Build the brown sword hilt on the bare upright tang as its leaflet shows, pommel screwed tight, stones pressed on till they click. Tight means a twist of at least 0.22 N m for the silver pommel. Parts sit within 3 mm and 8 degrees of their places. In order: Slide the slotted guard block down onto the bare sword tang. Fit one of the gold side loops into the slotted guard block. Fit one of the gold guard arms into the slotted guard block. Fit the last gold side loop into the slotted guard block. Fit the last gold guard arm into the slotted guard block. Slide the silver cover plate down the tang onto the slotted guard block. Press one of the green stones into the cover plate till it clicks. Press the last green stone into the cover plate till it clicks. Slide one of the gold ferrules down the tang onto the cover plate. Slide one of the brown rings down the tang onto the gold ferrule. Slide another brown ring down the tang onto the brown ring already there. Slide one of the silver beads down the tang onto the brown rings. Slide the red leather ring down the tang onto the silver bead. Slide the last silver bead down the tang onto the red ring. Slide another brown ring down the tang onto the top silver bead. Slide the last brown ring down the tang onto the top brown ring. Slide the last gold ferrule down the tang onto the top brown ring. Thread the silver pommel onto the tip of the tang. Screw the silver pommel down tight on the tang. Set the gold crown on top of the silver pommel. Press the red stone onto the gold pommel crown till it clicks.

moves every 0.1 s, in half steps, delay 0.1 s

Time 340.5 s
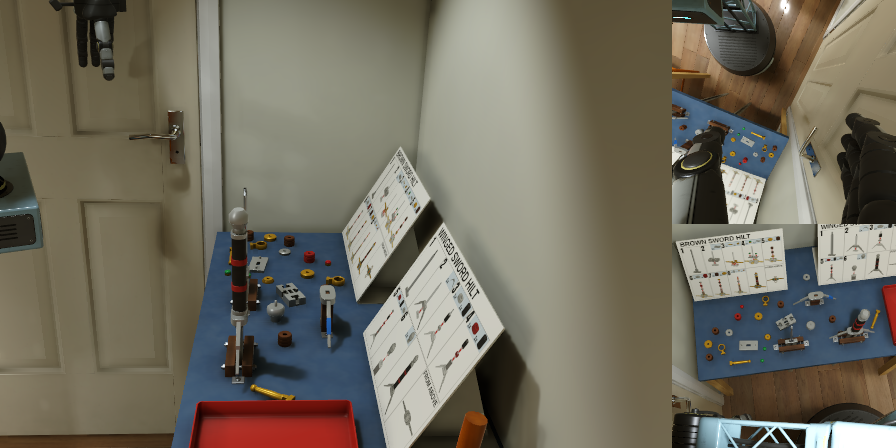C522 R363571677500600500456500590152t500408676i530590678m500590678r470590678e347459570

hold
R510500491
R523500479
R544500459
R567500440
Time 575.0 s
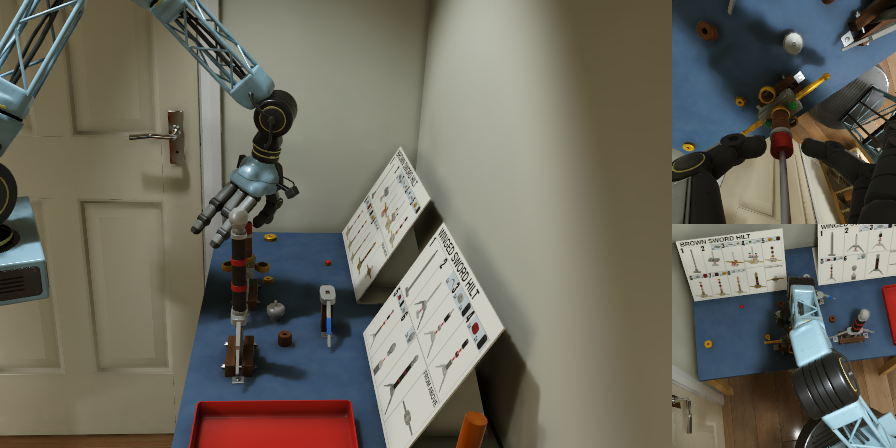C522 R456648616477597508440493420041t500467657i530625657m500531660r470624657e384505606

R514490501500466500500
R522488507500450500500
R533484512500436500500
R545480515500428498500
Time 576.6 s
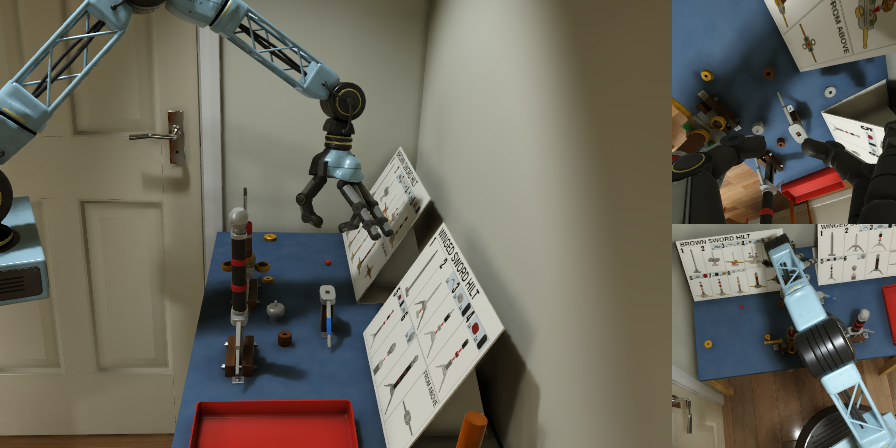C522 R504646610496598480589494455042t500467657i530625657m500532660r470624657e409519603

R578558459506448498500
R574568460504450498500
R570576462504452498500
R560586464506456498500
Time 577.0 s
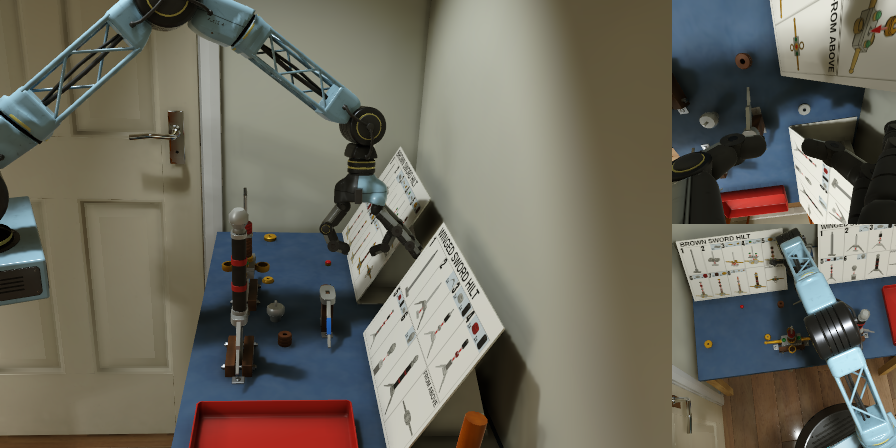C522 R520657602504598482600495493042t500467657i530625657m500532660r470624657e421527596

R552590467506460498500
R539586476504470498500
R525576486502480498500
R510556495502488498500
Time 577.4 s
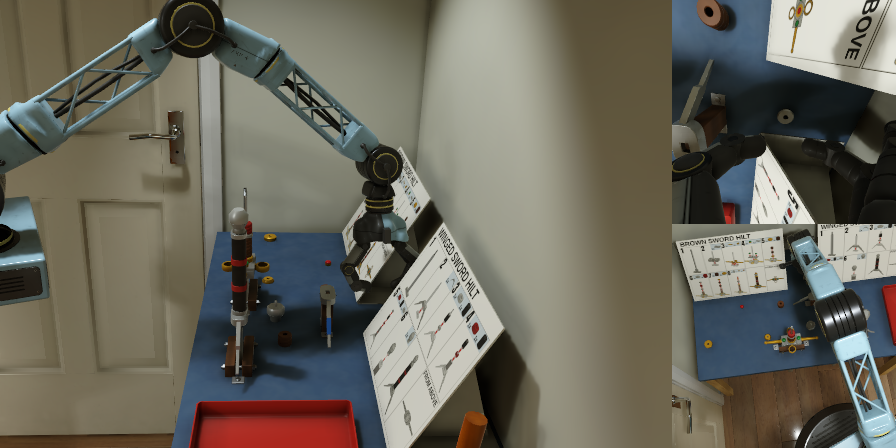C522 R532675595508599486597495522042t500467657i530625657m500532660r470624657e434538589

R504536496502494498500
R500518498
hold
hold
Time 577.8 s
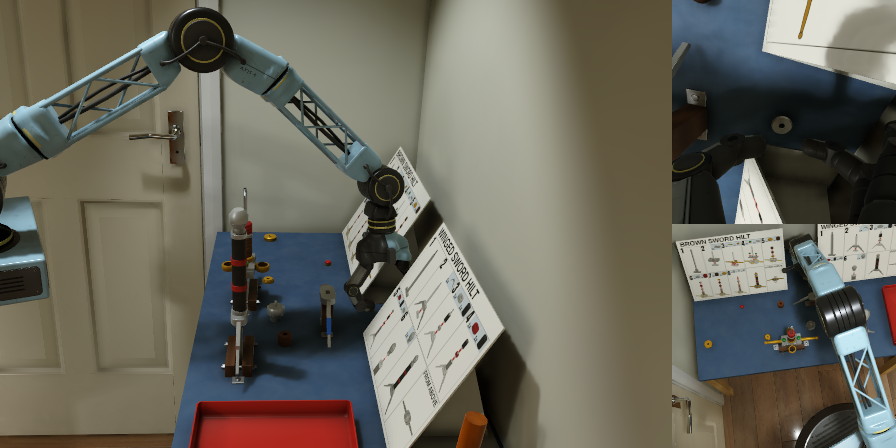C522 R533684594509599488596495528042t500467657i530625657m500532660r470624657e437543588

hold
R500514502500498500500
R500528502
R500536502
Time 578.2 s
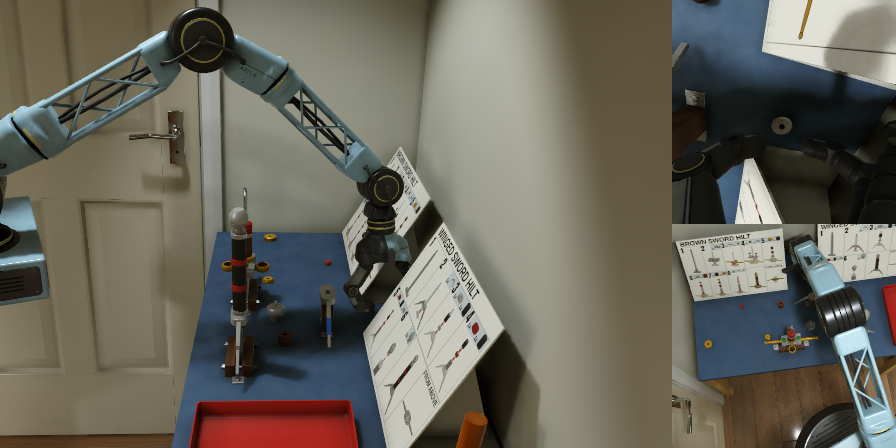C522 R533685595510599488596494528042t500467657i530625657m500532660r470624657e438543588

R500532502498500500500
R500526502
R500520500500500500500
R498514498
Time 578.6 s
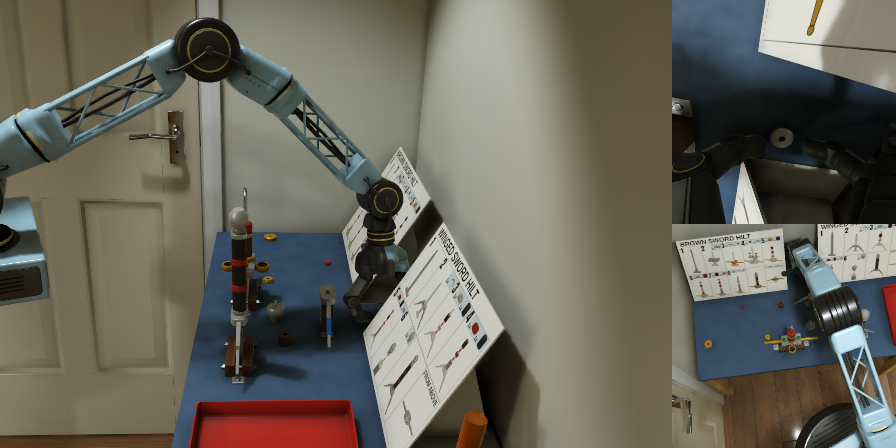C522 R533691595509599487596495529042t500467657i530625657m500532660r470624657e440547589

R498510498
R500506502
hold
Rt500499501
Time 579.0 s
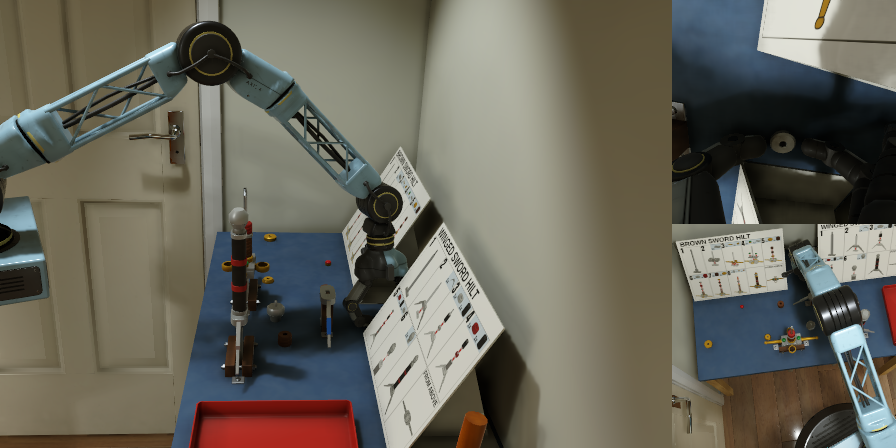C522 R533693595509599487596495529041t500467657i530625657m500532660r470624657e440549589

hold
Rt500502501m500498500
Rt500505501m500495500
hold
Rt500505501m500495500
Rm500495500
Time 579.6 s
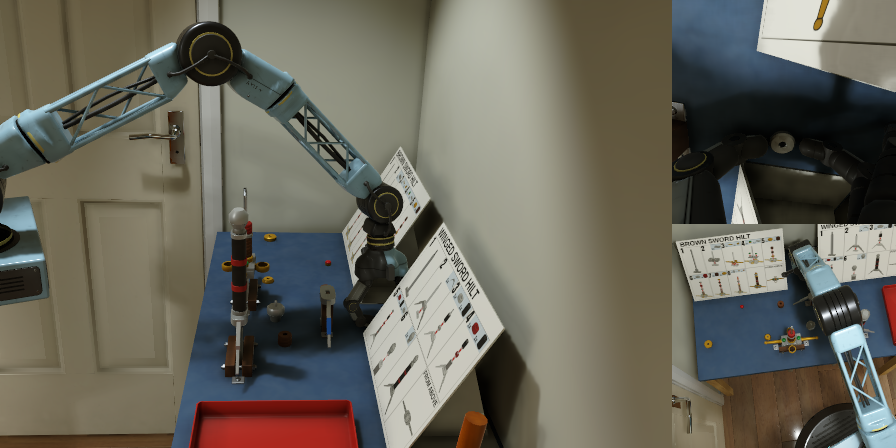C522 R533693595509599487596495529037t500468657i530625657m500529660r470624657e440549589

Rt500503501m500495500
Rm500495500
R500504500t500503500m500495500
Rt500503500m500495500
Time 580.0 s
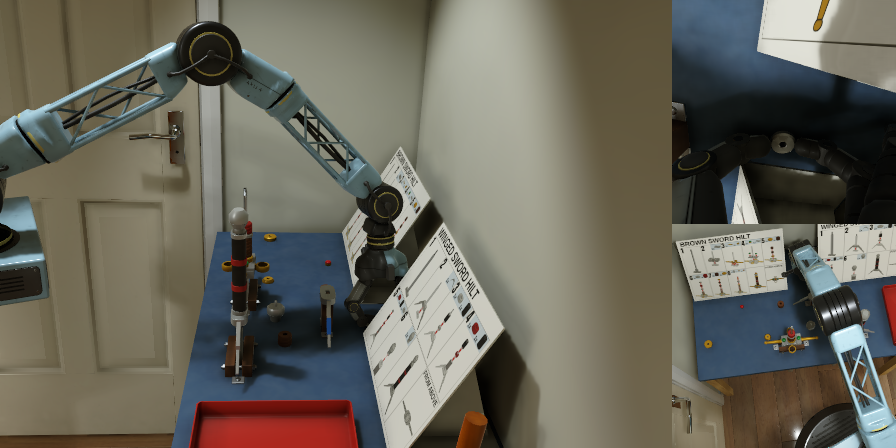C522 R533693595509599487596495529027t500472658i530625657m500523660r470624657e440549589

Rt500499500m500499499
Rt500501499i500495504m500496498r500496504
Ri500493506r500493506
Rt500503499i500493506m500495498r500493506
Rt500503500i500492506r500492506
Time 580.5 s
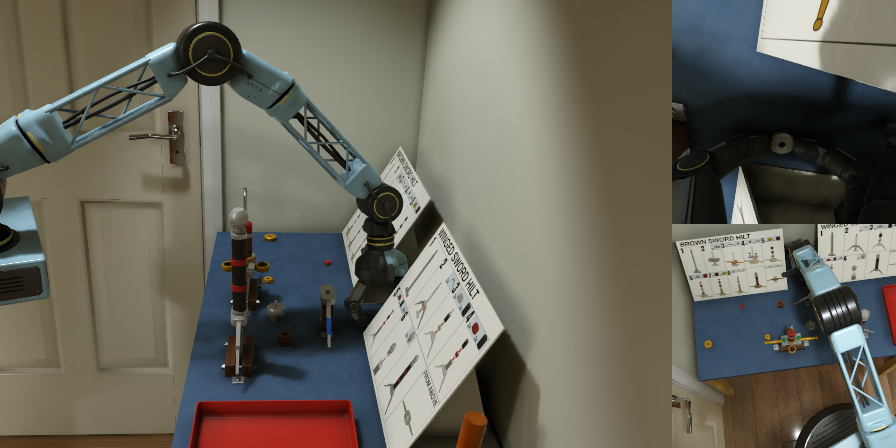C522 R533693595509599487596495529025t500473657i530623659m500521660r470623658e440549589

R500502500i500492506r500492506
R500496500i500492506r500492506
R500490500i500492505r500492505
R500476500t500503499i500492505m500495499
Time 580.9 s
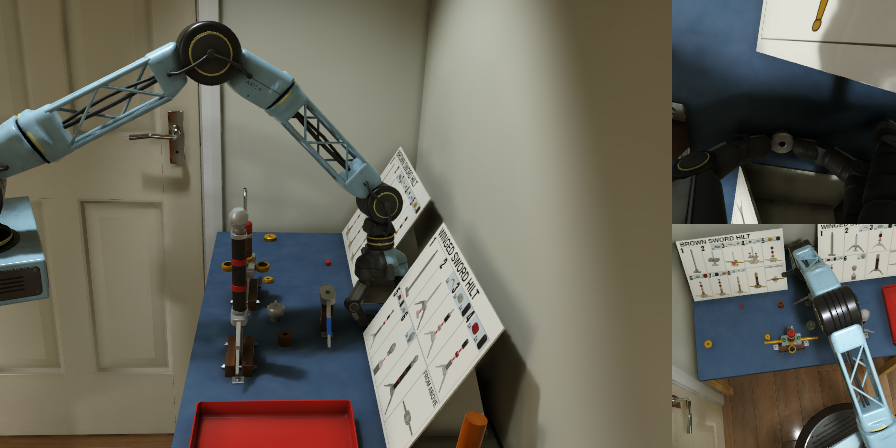C522 R533693595509599488596495529024t500473657i530615664m500520659r470614666e440548589

R498462498t500504499i500493504r500496503
R492434496i500492505m500494498r500493504
R482410497i500492505r500492504
R464386496i500492504r500496502
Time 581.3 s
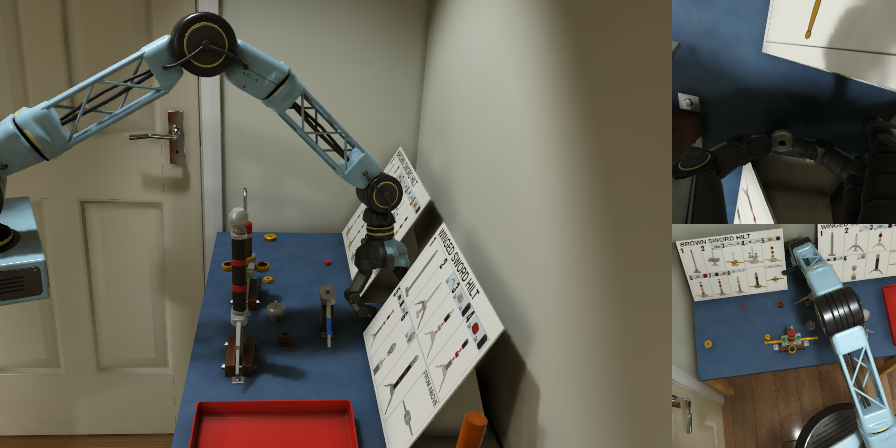C522 R533685595509599487596495529023t500474658i530605671m500520660r470606671e437543588

R444376495i500497502m500495498r500497501
R428374498i500499500m500494497
R416380503t500504498i500499500r500497502
R404390510i500498501r500497502
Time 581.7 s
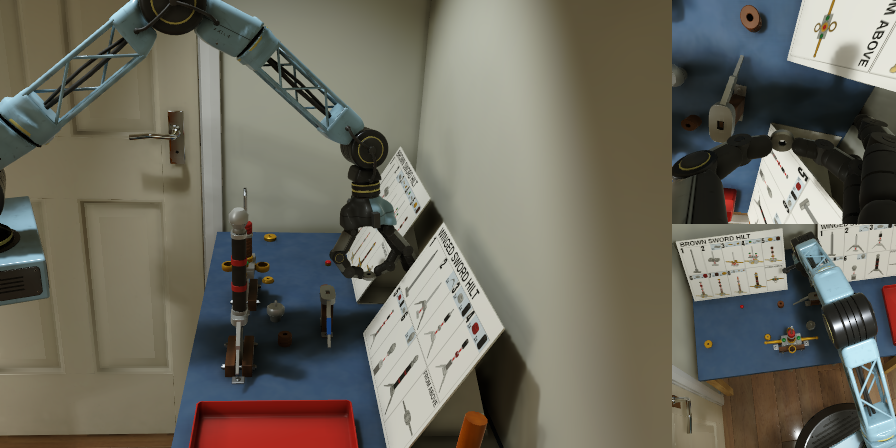C522 R522661594510599488596494529023t500474658i530599674m500520660r470600674e423523585

R397396516i500497501r500496502
R391404524i500497501r500497501
R388410533
R382420539
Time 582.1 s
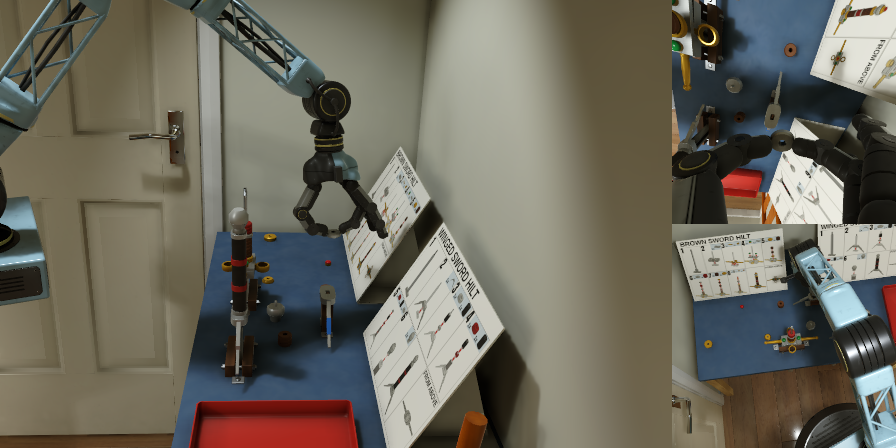C522 R502639598511599488596493529023t500474658i530596676m500520660r470596676e401505583

R380430545r500499500
R377444551
R379458553
R391474551
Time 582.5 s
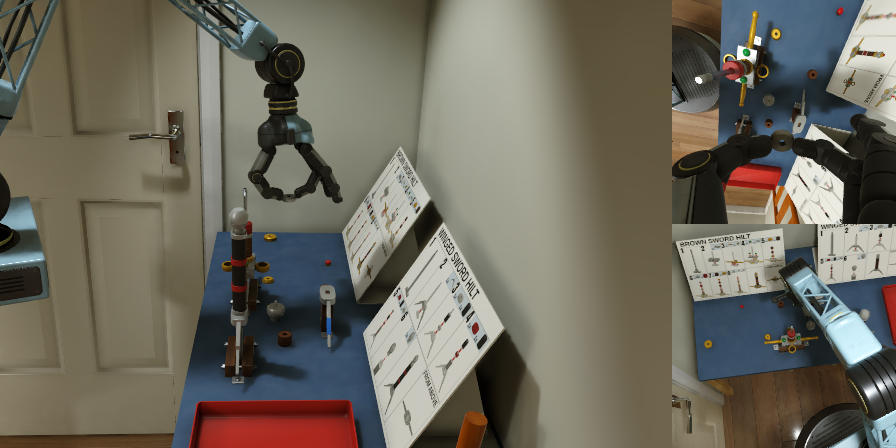C522 R477624607511599488596493529023t500474658i530595676m500520660r470595676e379493579

R408488544
R436498532
R461502520m500494498r500501500
R481504509i500502499m500495498r500503499
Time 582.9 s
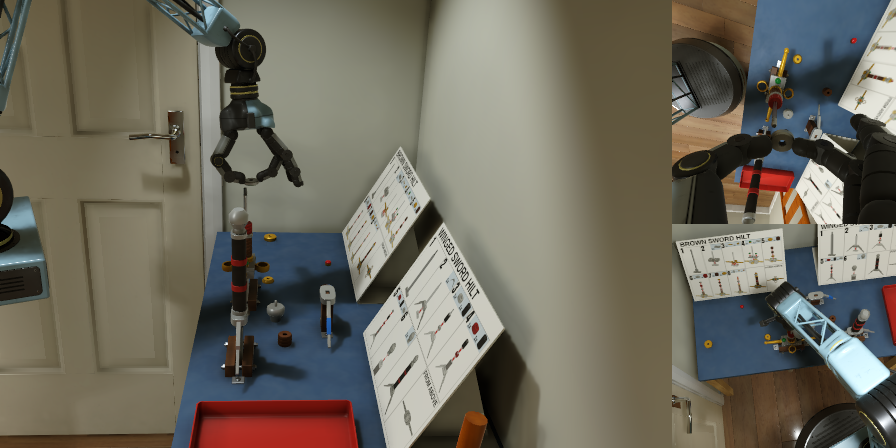C522 R458620617510599488596493529023t500474658i530595676m500520660r470594676e367488576

Rt500502499i500507497m500497499r500507497
R500500500500500502500i500510495r500509495
Ri500510495r500510495
Ri500508496r500508495
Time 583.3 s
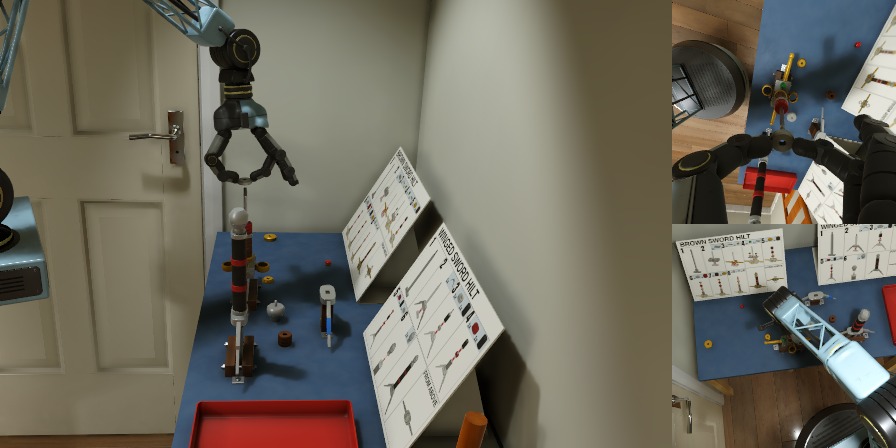C522 R455620618509599487596494528023t500474658i530600673m500520660r470600674e366488576

R500504500498500500500
R500508502496500500500i500504498r500504498
R500510502
R500510500
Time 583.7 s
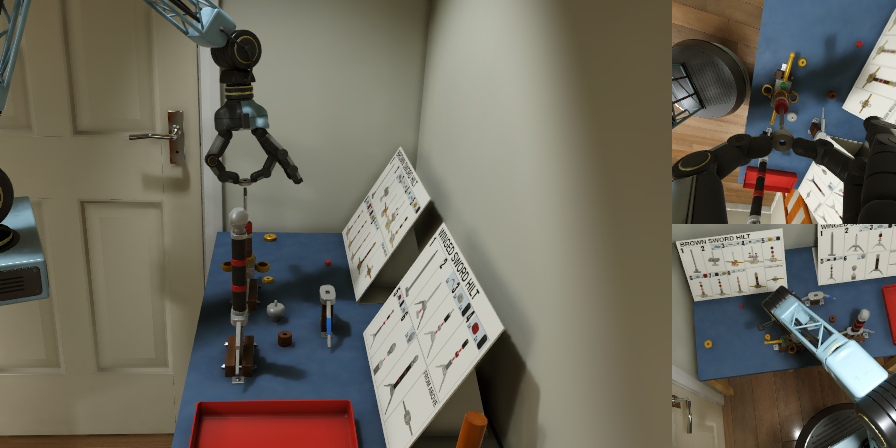C522 R456621618509599487596495529023t500474658i530608669m500520660r470607669e367488577

R500508498
R500508500m500496498r500501499
R500508500
R500510500
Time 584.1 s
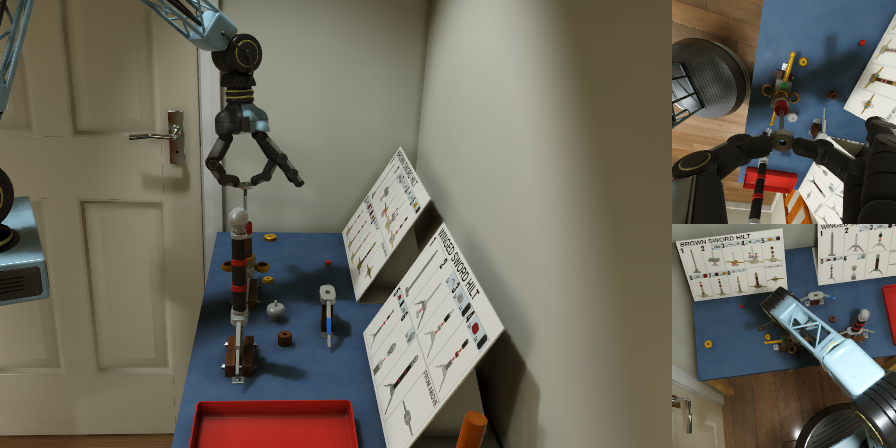C522 R456623618509599486596496528023t500474658i530610669m500520660r470610668e368489578

R500514500
R500520500
R500530500
R500538500
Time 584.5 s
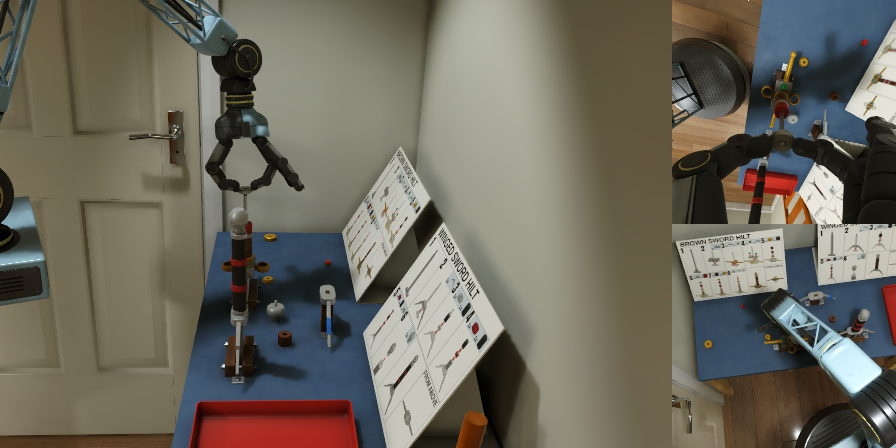C522 R456626618509599486596496528023t500474658i530610668m500520660r470611667e369489579

R500548500
R500552500
R500550498
R500542500
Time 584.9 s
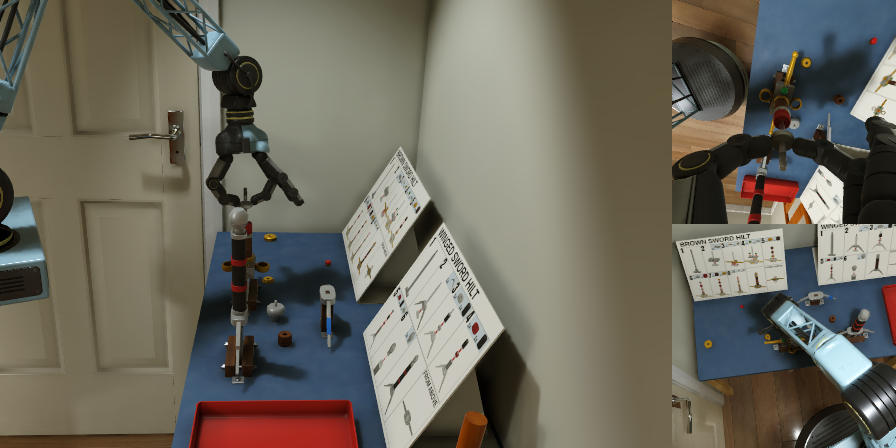C522 R456636618509599486596496529023t500474658i530610668m500520660r470611667e374492583

R500530500
R500522500
R500514498
R500508498
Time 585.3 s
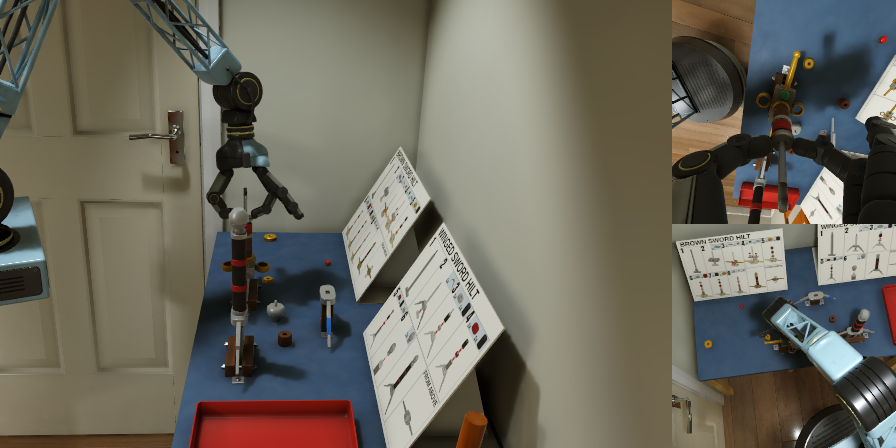C522 R456643618509599486596496529023t500474658i530610668m500520660r470611667e377494586

R500504500
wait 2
Rt500501499m500498499
Rt500500501m500499500
Rt500499500m500501500
hold
Rt500498500m500502500
Rt500498500m500502500
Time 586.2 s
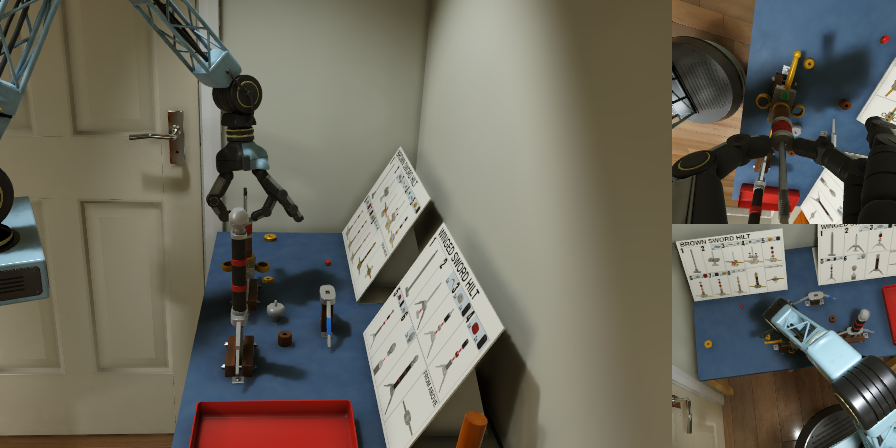C522 R456644618509599486596495529024t500473658i530610668m500521660r470611667e378494586

Rt500494500i500501499m500506500r500501499
Rt500492501i500508495m500510500r500507495
Rt500494500i500511492r500510493
Rt500497500i500511491r500510492
Ri500508493r500507494
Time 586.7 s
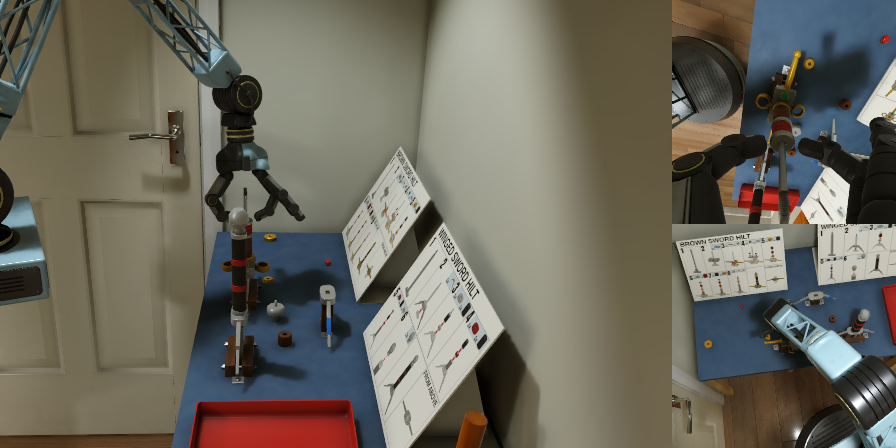C522 R456644618509599486596495529039t500466658i530616664m500529660r470617664e378494586

hold
Rr500505496
Ri500502499
hold
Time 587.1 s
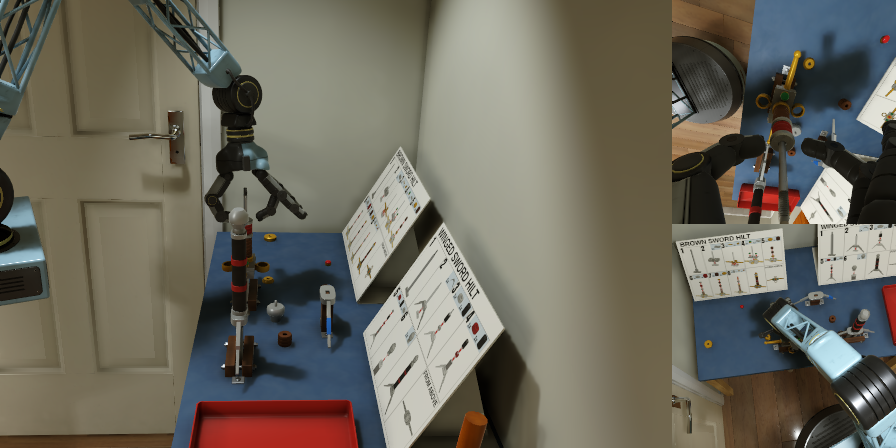C522 R456644618509599486596495529042t500466658i530623658m500531660r470620661e378494586

hold
R502492492
R505486482
R508486473500506500500
